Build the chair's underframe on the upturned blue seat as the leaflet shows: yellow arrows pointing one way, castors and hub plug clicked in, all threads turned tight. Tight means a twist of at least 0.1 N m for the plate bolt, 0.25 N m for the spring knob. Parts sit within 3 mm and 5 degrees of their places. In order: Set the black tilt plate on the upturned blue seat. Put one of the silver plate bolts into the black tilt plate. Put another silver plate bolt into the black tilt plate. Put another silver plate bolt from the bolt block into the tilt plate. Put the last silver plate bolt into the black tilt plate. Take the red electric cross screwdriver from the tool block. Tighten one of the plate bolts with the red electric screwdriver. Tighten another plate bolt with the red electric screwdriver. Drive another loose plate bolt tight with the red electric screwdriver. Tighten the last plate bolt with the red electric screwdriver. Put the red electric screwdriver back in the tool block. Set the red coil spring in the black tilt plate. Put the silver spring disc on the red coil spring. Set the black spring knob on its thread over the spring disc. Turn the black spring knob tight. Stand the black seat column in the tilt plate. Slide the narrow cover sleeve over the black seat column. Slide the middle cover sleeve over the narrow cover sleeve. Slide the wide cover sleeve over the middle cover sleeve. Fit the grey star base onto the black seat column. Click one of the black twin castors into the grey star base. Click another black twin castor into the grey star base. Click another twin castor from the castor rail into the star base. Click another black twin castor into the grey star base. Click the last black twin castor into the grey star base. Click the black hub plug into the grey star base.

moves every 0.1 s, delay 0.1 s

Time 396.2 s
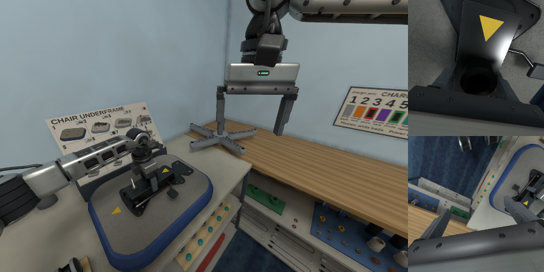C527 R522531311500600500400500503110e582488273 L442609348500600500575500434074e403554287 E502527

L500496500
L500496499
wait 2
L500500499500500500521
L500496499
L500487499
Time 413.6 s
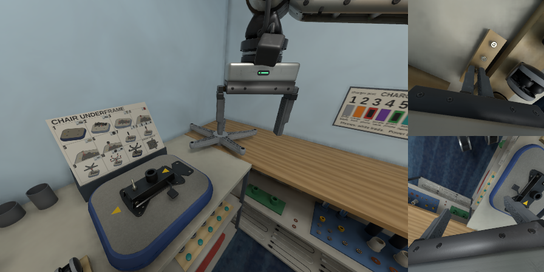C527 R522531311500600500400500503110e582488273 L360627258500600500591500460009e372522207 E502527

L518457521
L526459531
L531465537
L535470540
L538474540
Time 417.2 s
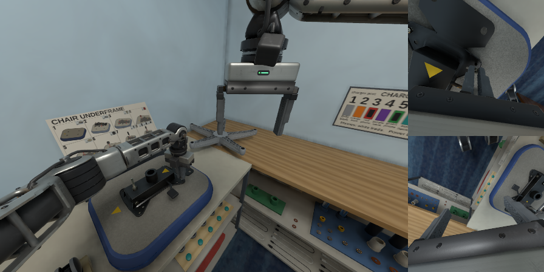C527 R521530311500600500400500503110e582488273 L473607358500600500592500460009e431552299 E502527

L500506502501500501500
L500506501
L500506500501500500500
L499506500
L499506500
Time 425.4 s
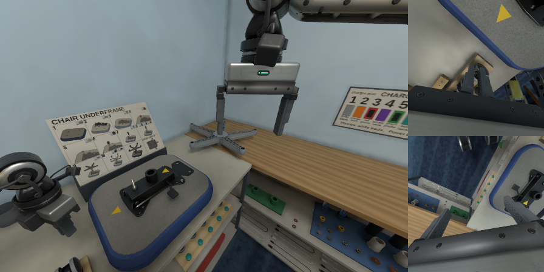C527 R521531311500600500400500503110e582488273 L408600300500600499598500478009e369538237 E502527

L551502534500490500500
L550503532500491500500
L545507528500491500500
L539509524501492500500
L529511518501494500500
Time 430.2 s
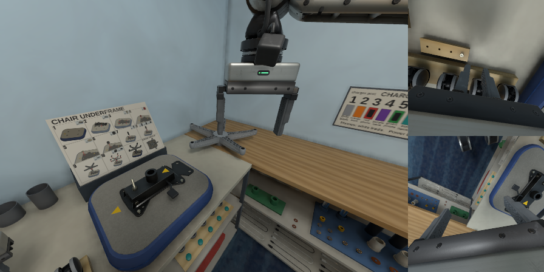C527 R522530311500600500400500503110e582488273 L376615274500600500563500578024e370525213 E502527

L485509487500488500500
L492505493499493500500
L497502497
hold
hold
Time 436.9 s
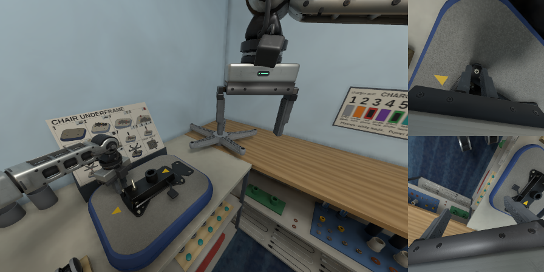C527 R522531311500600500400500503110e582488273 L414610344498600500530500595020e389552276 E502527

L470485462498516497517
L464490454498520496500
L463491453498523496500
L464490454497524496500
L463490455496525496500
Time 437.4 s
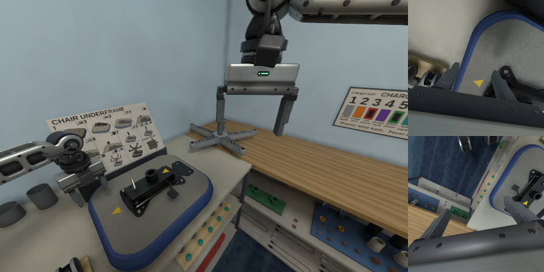C527 R521531311500600500400500503110e582488273 L399601325503600498557500582067e375546258 E502527

L462489455496525497500
L462489454496526497500
L463488454495527497500
L462488455495527498500
L461487456495527498500
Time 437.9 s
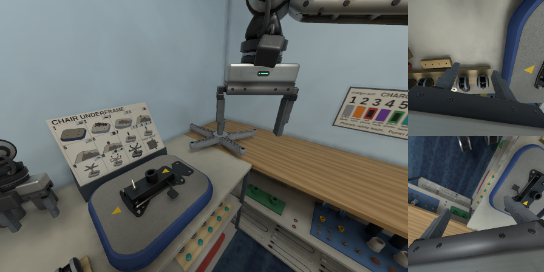C527 R521531311500600500400500503110e582488273 L379595300506599489588500547067e368537235 E502527

L460486456494528499500
L459485457494529499500
L459484458494529500500e503489473
L458483459495529501500e504492473
L458482460495530501500e506489473
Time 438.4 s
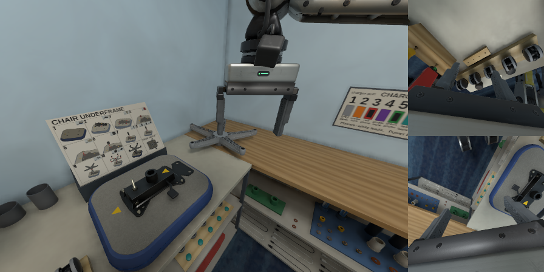C527 R521531311500600500400500503110e582488273 L358587277499597478600500497067e369529218 E502527

L458481462494530501500e506489477
L459479466494530502500
L464480475495526502500
L471482484496521502500
L482487493498515502500
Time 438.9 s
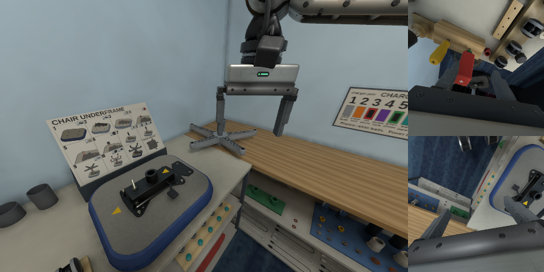C527 R521531311500600500400500503110e582488273 L336577258483595473585500447067e372524206 E502527

L491492498499509502500
L497496500499504501500
hold
hold
L496515497
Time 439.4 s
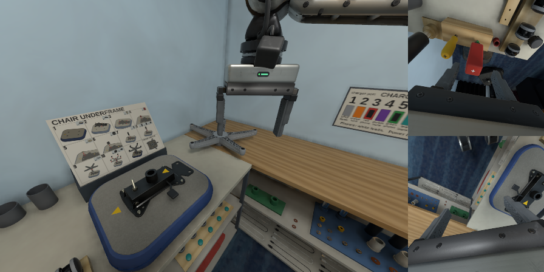C527 R521531311500600500400500503110e582488273 L331573256477594474575500434067e373522205 E502527

L492529494
L491535492
L492534491
L493531491
L493528492e499506500
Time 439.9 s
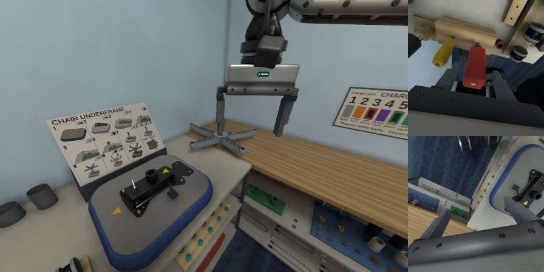C527 R522531311500600500400500503110e582488273 L328585254477594474576500434067e373523204 E502527

L495521494
L497514497
L499507498
hold
hold
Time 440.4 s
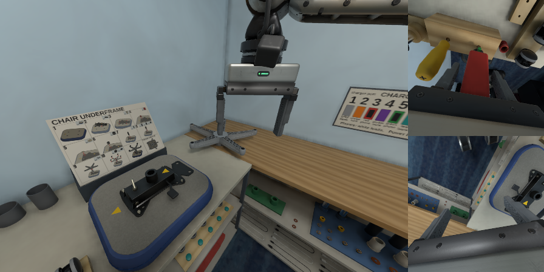C527 R521531311500600500400500503110e582488273 L325596250477594474576500434067e372524205 E502527

L500499500500500500460
L500500500500500500460
L500500500500500500460
L500500500500500500490
L500500500500500500490
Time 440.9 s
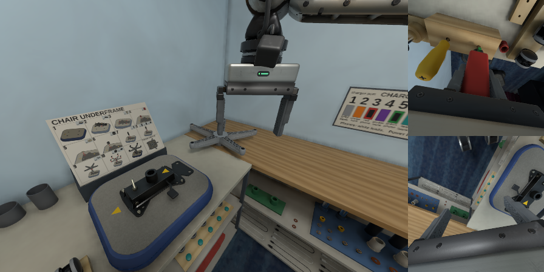C527 R521531311500600500400500503110e582488273 L325596250477594474576500434042e372524205 E502527

L500500500500500500490
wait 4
L500488500
L500476500
L500466500
L500461501
L501459502500503500500e502498495
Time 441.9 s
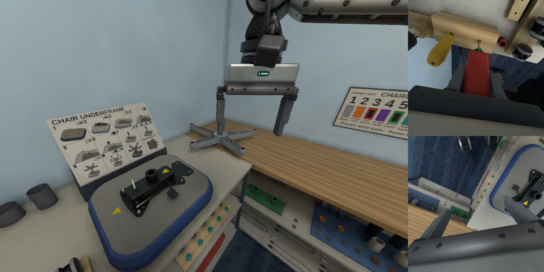C527 R522531311500600500400500503110e582488273 L325586250477594474575500434042e373522203 E502527

L505463506500507500500
L517473518500517500500
L528484530500526500500
L535491538500530500500
L537494541500531500500
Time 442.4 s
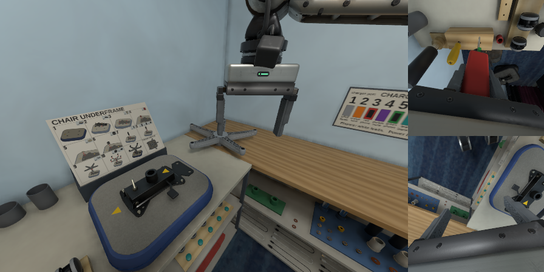C527 R521531311500600500400500503110e582488273 L334572260471594482553500415042e374521201 E502527

L539496542500531500500
L540497542500531500500e493510517
L540498543500531500500
L540498544500531499500
L541498544500530499500
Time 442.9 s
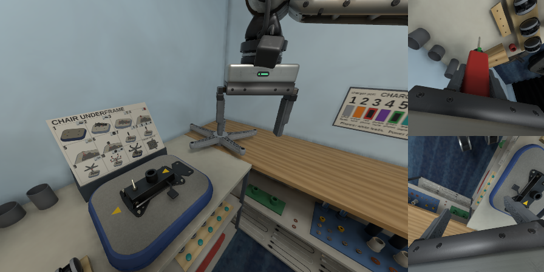C527 R521531311500600500400500503110e582488273 L353570280465594499503500400042e371524209 E502527

L542499544500530500500
L542499545500531500500
L542499545500531500500
L542499545501531500500
L542500544501531500500
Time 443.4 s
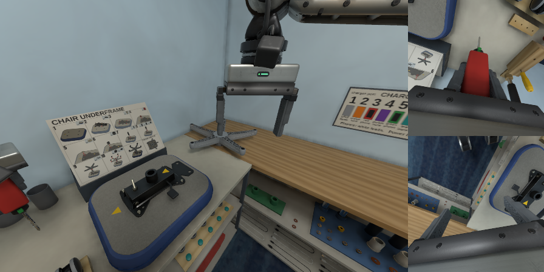C527 R521531311500600500400500503110e582488273 L377570307472594518443499418042e368532228 E502527

L542500544500530500500
L543500545500530499500
L542500544500530500500
L540500542501530500500e516511540
L536501537501527500500e516507534
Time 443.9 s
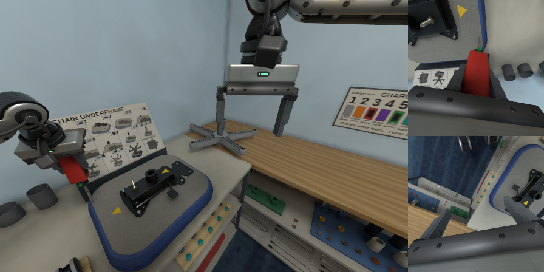C527 R521531311500600500400500503110e582488273 L398570328485594530410499456042e373543252 E502527

L531500532501523500500e516505530
L524500525500518500500e513504522
L517500518500514500500
L510499511501509500500
L505499506501505500500
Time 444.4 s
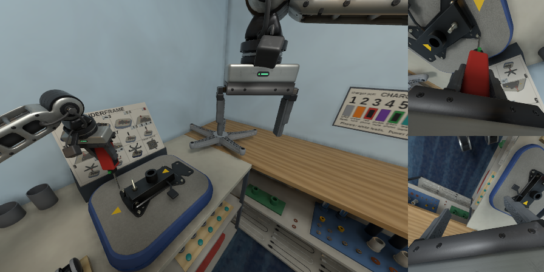C527 R521531311500600500400500503110e582488273 L413571345498594533400500496042e381546267 E502527

L502499502
L501499500500501500500
hold
hold
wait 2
L500503497501500499500
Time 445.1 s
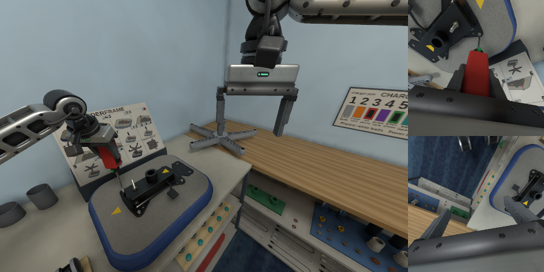C527 R521531311500600500400500503110e582488273 L414571346499594534400500499042e382546268 E502527

L501507495
L501505496501500499500
hold
L500499499
hold
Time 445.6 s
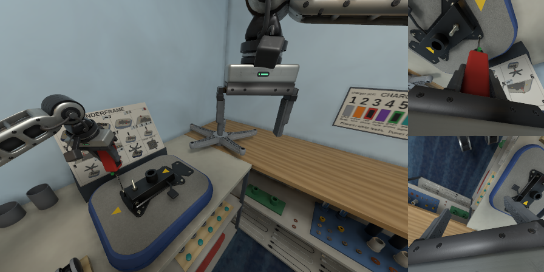C527 R522531311500600500400500503110e582488273 L414573344501594535400501499042e380546266 E502527

hold
L501501500
L501504500
L500504500
L500505500500500500500
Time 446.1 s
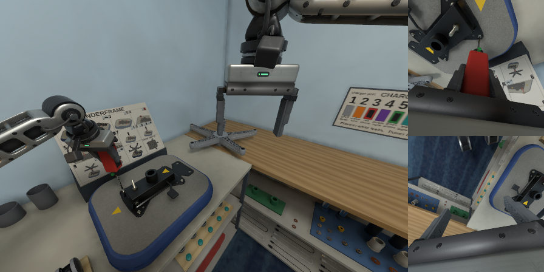C527 R521531311500600500400500503110e582488273 L414574344500594535400501499042e380547266 E502527

L500506500
hold
hold
L500507500
hold
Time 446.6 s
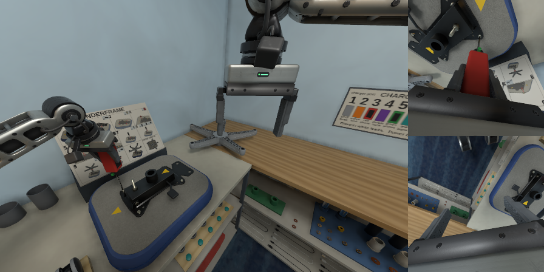C527 R521531311500600500400500503110e582488273 L414574344500593536400500499042e380547266 E502527

hold
L500506501
hold
hold
L500506500
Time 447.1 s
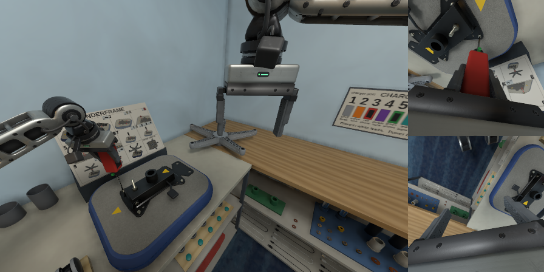C527 R521531311500600500400500503110e582488273 L414574344500593536400500499042e380547266 E502527

hold
hold
hold
L500507501
hold
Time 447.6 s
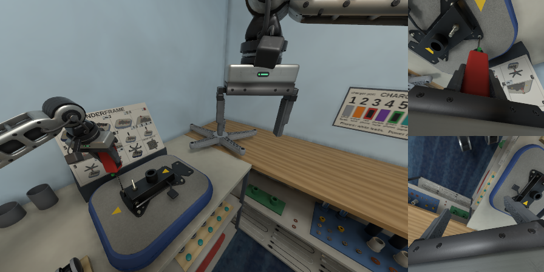C527 R521531311500600500400500503110e582488273 L414575344500593536400500499042e380547266 E502527

hold
hold
hold
hold
hold
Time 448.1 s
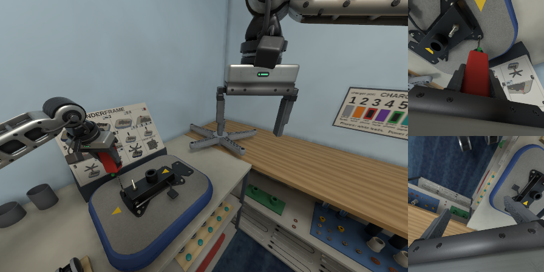C527 R521531311500600500400500503110e582488273 L414575345500593536400500499042e380547266 E502527

hold
L500507500
hold
hold
hold
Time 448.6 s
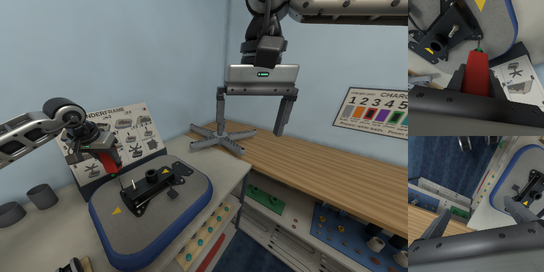C527 R521531311500600500400500503110e582488273 L414575344500593536400500499042e380547266 E502527

hold
hold
hold
L500507500
hold
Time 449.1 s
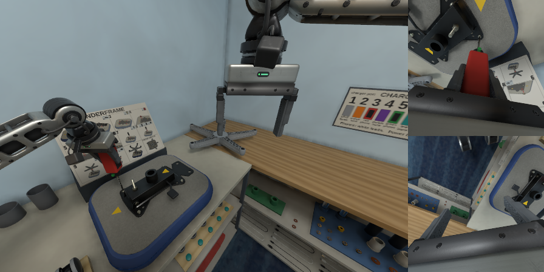C527 R521531311500600500400500503110e582488273 L414575344500593536400500499042e380547266 E502527

hold
hold
hold
L500507501
hold
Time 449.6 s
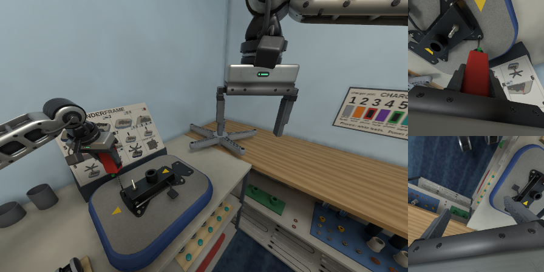C527 R521531311500600500400500503110e582488273 L414575344500593536400500499042e380547266 E502527

hold
L500507500
hold
hold
hold
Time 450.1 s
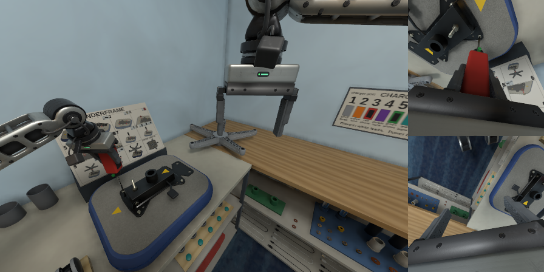C527 R521531311500600500400500503110e582488273 L414575344500593536400500499042e380547266 E502527

L500507501
hold
L500507500
L500507500
hold
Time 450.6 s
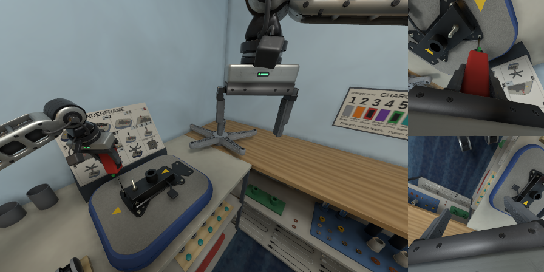C527 R521531311500600500400500503110e582488273 L414576344500593536400500499042e380547266 E502527

hold
hold
hold
L500507501
hold
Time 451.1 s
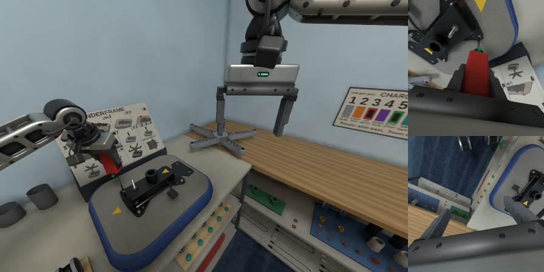C527 R521531311500600500400500503110e582488273 L414576344500593536400500498042e380547266 E502527

hold
hold
L500508500
hold
hold
L501506500499499500500
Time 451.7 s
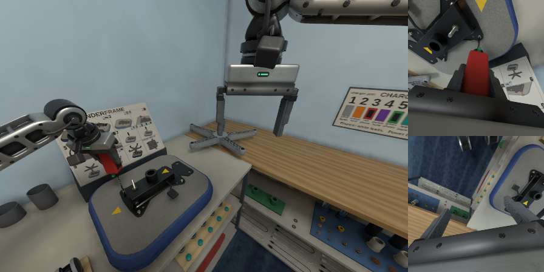C527 R521531311500600500400500503110e582488273 L414576345500593536400501497042e380547266 E502527

L501505500499496500500
L500503500
L500501500
L500496500
L500492500
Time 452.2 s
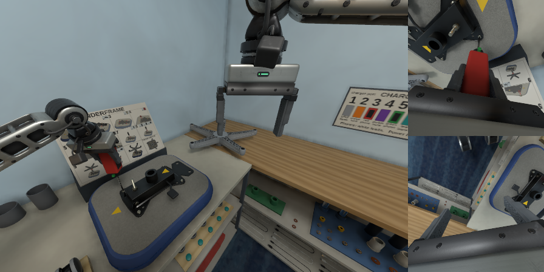C527 R522531311500600500400500503110e582488273 L414576344498594535400501493042e380547266 E502527

L500492499
L500495500
L500498500
hold
L501497500
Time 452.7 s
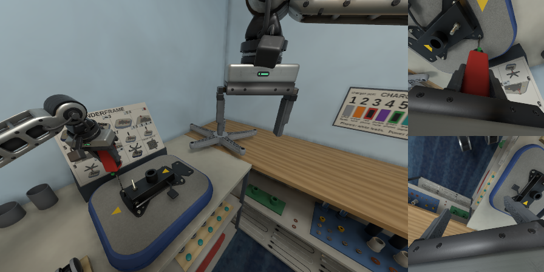C527 R521531311500600500400500503110e582488273 L414574344498594535400501494042e381547267 E502527

L503485504
L508474510
L520480523501500501500
L531494534
L536502541500501500500
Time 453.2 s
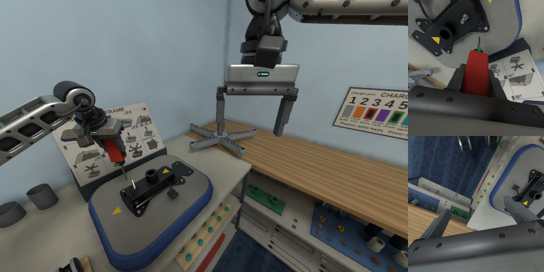C527 R521531311500600500400500503110e582488273 L418566349498594535400500494042e385545274 E502527

L536504541500502500500
L535505539
L534505537501502500500
L530504534501502500500
L525504528501502500500
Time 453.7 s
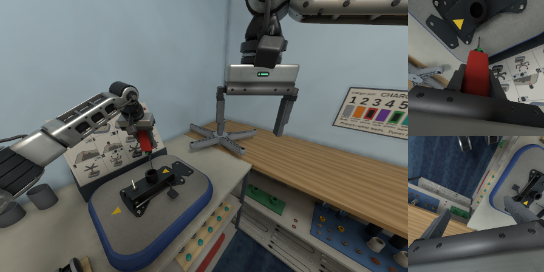C527 R521531311500600500400500503110e582488273 L437569370499594534400500496042e406542291 E502527

L519503521
L513503515500501500500
L508502510
L505501505
L502499502
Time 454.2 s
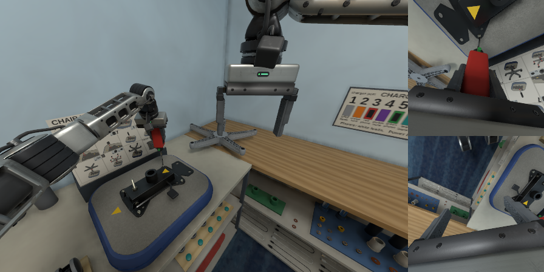C527 R521531311500600500400500503110e582488273 L447571381500594534400500498042e420539298 E502527

L500498501501501500500
L500499500
hold
hold
L499503499
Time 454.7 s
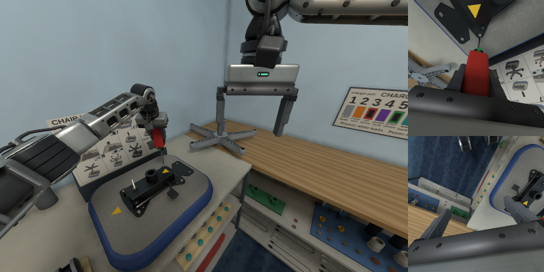C527 R521531311500600500400500503110e582488273 L447571382500594535400500499042e421539298 E502527

L499506499
L499505499
hold
hold
hold
L500501500
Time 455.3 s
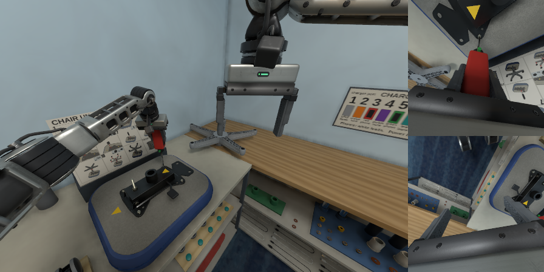C527 R521531311500600500400500503110e582488273 L447573381500594535400500499042e420540298 E502527

L500503500
L500504500
L500503499
L500504500
L500506500
